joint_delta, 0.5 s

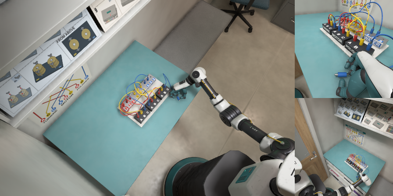R joints 47 16 56 58 -93 -31, 577 -214 -2, -33 41 -85, 77 64 1, 18, tips 17 24 106, 17 70 108, 6 44 74, -10 40 65, -21 39 59. Torso joints 340. Base. Camera 371 375 1272, 25 -32 -91, -72 -69 5

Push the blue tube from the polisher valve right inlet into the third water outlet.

R501500495500497501493t500505500i500495500m500500500r500501501l501500499 B500500500
